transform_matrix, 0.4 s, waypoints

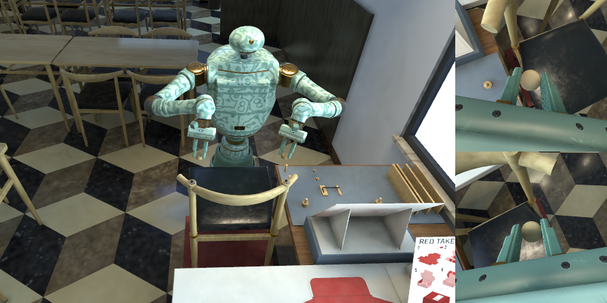R 558 -223 1083, 48 -12 -87, -24 -97 0, 30. L 544 155 1072, 42 -29 -86, -57 -82 0, 30. Base. Camera 1590 -209 1976, -76 8 -65, 6 100 5
right matrix: 0.844 -0.239 0.481 0.558 -0.206 -0.971 -0.122 -0.223 0.496 0.003 -0.868 1.083; gripper: 0.030
left matrix: 0.706 -0.572 0.416 0.544 -0.494 -0.820 -0.289 0.155 0.507 -0.001 -0.862 1.072; gripper: 0.030
base: 0.000 0.000 0.000

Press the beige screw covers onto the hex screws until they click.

right matrix: 0.839 -0.231 0.493 0.647 -0.201 -0.973 -0.114 -0.240 0.506 -0.003 -0.862 1.145; gripper: 0.020
left matrix: 0.814 -0.322 0.484 0.643 -0.278 -0.947 -0.162 0.139 0.510 -0.002 -0.860 1.142; gripper: 0.020
